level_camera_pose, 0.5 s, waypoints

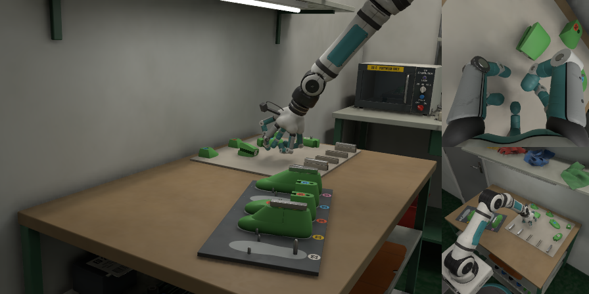R 180 339 1425, -40 87 29, 73 11 67, 43, tips 0 -26 139, 26 -8 108, 22 28 151, -16 22 108, -26 -9 109. Base. Camera 385, 1 23 97, 100 -3 0
R545585606460587529573511567043t500500500i500500500m500500500r500500500l500500500 B500500500

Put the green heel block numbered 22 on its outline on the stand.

R545585606460587529573511567053t500492504i500500501m503506497
